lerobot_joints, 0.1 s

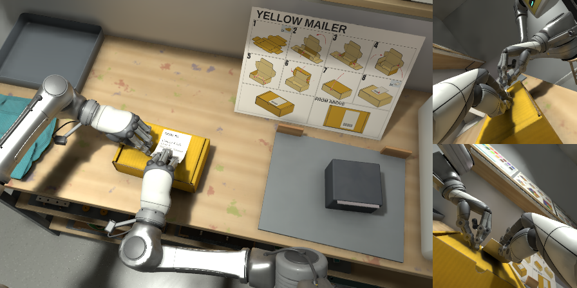R joints 38 -4 -91 78 -54 -96 101, 513 188 109, 82 0 -57, 57 -1 82, 0, tips 17 44 134, 25 55 135, 7 54 135, -11 47 60. L joints 23 48 -19 86 123 -79 -82, 542 251 77, -4 -57 -82, 6 82 -57, 0, tips 19 -50 132, 27 -57 137, 6 -48 131, -11 -44 67. Torso joints 799. Base. Camera 166 0 969, 43 8 -90, 22 -98 2
{"right_j1.pos": 38.1, "right_j2.pos": -3.5, "right_j3.pos": -90.7, "right_j4.pos": 77.7, "right_j5.pos": -54.0, "right_j6.pos": -96.4, "right_j7.pos": 101.2, "right_grip.pos": 0, "right_thumb_x.pos": 17.4, "right_thumb_y.pos": 43.6, "right_thumb_z.pos": 133.7, "right_index_x.pos": 25.0, "right_index_y.pos": 54.8, "right_index_z.pos": 135.4, "right_middle_x.pos": 6.6, "right_middle_y.pos": 54.4, "right_middle_z.pos": 135.0, "right_ring_x.pos": -10.8, "right_ring_y.pos": 47.1, "right_ring_z.pos": 60.2, "left_j1.pos": 22.7, "left_j2.pos": 47.7, "left_j3.pos": -19.2, "left_j4.pos": 86.1, "left_j5.pos": 122.5, "left_j6.pos": -79.5, "left_j7.pos": -82.2, "left_grip.pos": 0, "left_thumb_x.pos": 18.6, "left_thumb_y.pos": -49.9, "left_thumb_z.pos": 132.0, "left_index_x.pos": 26.6, "left_index_y.pos": -57.2, "left_index_z.pos": 136.7, "left_middle_x.pos": 6.3, "left_middle_y.pos": -47.9, "left_middle_z.pos": 131.3, "left_ring_x.pos": -10.8, "left_ring_y.pos": -44.4, "left_ring_z.pos": 67.3, "t1.pos": 799.2, "forward.pos": 0.0, "left.pos": 0.0, "turn_left.pos": 0.0}

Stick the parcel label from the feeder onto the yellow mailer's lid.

{"right_j1.pos": 38.4, "right_j2.pos": -3.5, "right_j3.pos": -90.3, "right_j4.pos": 77.9, "right_j5.pos": -53.8, "right_j6.pos": -96.1, "right_j7.pos": 100.9, "right_grip.pos": 0, "right_thumb_x.pos": 19.2, "right_thumb_y.pos": 66.4, "right_thumb_z.pos": 124.0, "right_index_x.pos": 22.3, "right_index_y.pos": 43.1, "right_index_z.pos": 130.3, "right_middle_x.pos": 5.5, "right_middle_y.pos": 43.5, "right_middle_z.pos": 128.9, "right_ring_x.pos": -10.8, "right_ring_y.pos": 46.4, "right_ring_z.pos": 60.3, "left_j1.pos": 22.7, "left_j2.pos": 47.5, "left_j3.pos": -19.4, "left_j4.pos": 85.8, "left_j5.pos": 122.3, "left_j6.pos": -79.5, "left_j7.pos": -82.4, "left_grip.pos": 0, "left_thumb_x.pos": 17.6, "left_thumb_y.pos": -50.7, "left_thumb_z.pos": 131.9, "left_index_x.pos": 24.1, "left_index_y.pos": -49.1, "left_index_z.pos": 134.3, "left_middle_x.pos": 6.7, "left_middle_y.pos": -50.6, "left_middle_z.pos": 133.1, "left_ring_x.pos": -10.8, "left_ring_y.pos": -44.4, "left_ring_z.pos": 67.1, "t1.pos": 798.9, "forward.pos": 0.0, "left.pos": -0.1, "turn_left.pos": 0.0}
